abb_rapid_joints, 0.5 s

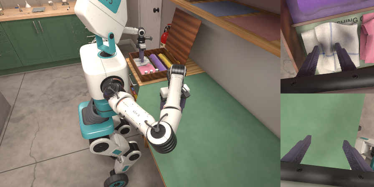R joints 116 76 -94 131 -72 102 -27, 315 -307 152, 1 0 -100, -99 12 -1, 89. L joints 111 75 -120 89 98 -80 7, 437 483 21, -1 -4 -100, -9 -100 4, 46. Torso joints 279. Base. Camera -36 -818 812, 25 71 -66, 94 -34 -1
T_ROB_R: MoveAbsJ [115.5,76.2,-93.7,130.6,-71.8,101.9,-26.9], vmax, fine, tool0;
T_ROB_R: g_MoveTo 89.3;
T_ROB_L: MoveAbsJ [110.9,74.5,-120.4,88.6,98.1,-80.2,6.5], vmax, fine, tool0;
T_ROB_L: g_MoveTo 46.3;
Set_torso [279.4];
Set_base [0.0,0.0,0.0];

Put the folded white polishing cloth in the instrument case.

T_ROB_R: MoveAbsJ [115.5,76.1,-93.7,130.5,-71.8,101.9,-26.9], vmax, fine, tool0;
T_ROB_L: MoveAbsJ [110.4,74.1,-120.2,87.8,98.6,-79.8,4.3], vmax, fine, tool0;
Set_base [0.0,-0.1,0.0];
